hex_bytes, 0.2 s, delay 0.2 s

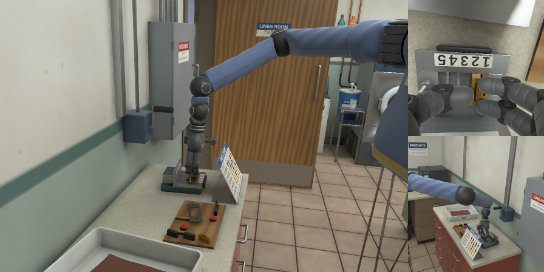R -28 573 1287, -7 99 -9, -12 -10 -99, 4, tips 0 -14 159, 15 12 160, -15 12 160. Camera 650, 1 30 95, 100 -3 0

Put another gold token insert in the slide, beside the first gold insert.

80680583C7F280C7F7FFF800800800800800800800800800
